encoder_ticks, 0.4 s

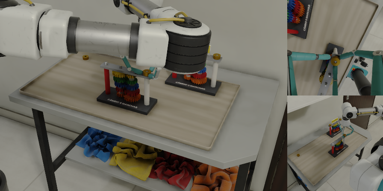R joints 84 66 -84 124 84 -89 -118, 505 -298 120, 0 0 -100, -100 8 0, 32, tips 0 -22 167, 19 11 167, -19 11 167. Torso joints 289. Base. Camera -379 -822 739, 71 43 -55, 52 -85 0
3002,2800,1092,3457,2999,1035,704,32,0,-22,167,19,11,167,-19,11,167,289,0,0,2048

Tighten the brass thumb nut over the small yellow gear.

3001,2801,1094,3458,3000,1034,733,21,0,-17,166,15,9,166,-15,9,167,289,0,0,2048
